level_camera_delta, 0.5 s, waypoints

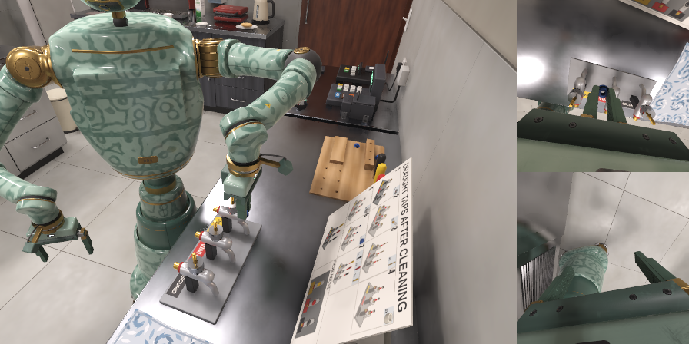R -538 738 547, 0 100 0, -97 0 -24, 110. L -21 491 490, 0 100 1, -31 1 -95, 15. Base. Camera 1561, 1 61 79, 100 -2 0

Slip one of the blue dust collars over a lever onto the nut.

R500500500500500500500 L402479395499500500495
